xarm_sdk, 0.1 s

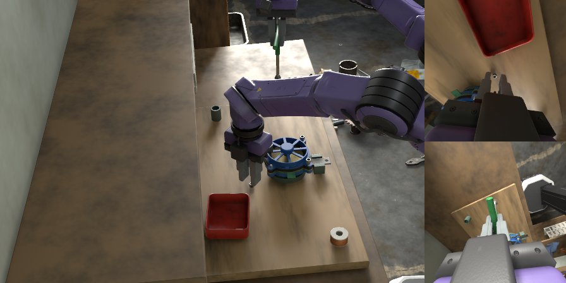R 452 -339 215, 0 0 -100, -99 17 0, 11. L 537 -15 55, 0 0 -100, 82 -57 0, 21. Base. Camera 538 1027 982, 6 -78 -62, -100 -1 -7
right.set_servo_cartesian([452.5, -339.3, 214.9, 179.9, 0.1, -99.8])
right.set_gripper_position(101)
left.set_servo_cartesian([536.7, -15.3, 55.2, 179.9, 0.1, 55.0])
left.set_gripper_position(189)
base.move(0.0, 0.0, 0.0)

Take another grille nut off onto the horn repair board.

right.set_servo_cartesian([452.3, -339.4, 215.8, 179.9, 0.1, -99.8])
right.set_gripper_position(0)
left.set_servo_cartesian([524.9, -24.4, 102.0, 179.9, 0.1, 54.5])
base.move(-0.2, 0.0, 0.0)
